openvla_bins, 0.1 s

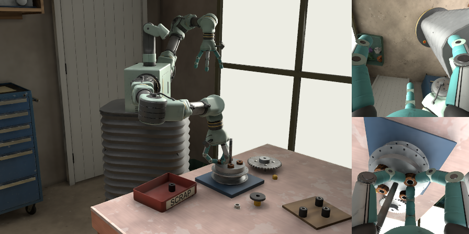R 182 186 1431, 16 96 24, -42 -16 89, 21, tips 0 -19 132, 16 9 131, -15 9 132. L 176 -275 1942, 0 97 26, -17 26 -95, 142, tips 0 82 147, 71 -41 147, -71 -41 147. Base. Camera 636, 0 -97 -26

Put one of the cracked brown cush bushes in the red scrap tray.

128 127 128 128 128 128 9 128 128 128 128 128 128 128 128 129 128 128 128 128 128 128 255 128 128 128 128 128 128 128 128 128 128 128 128
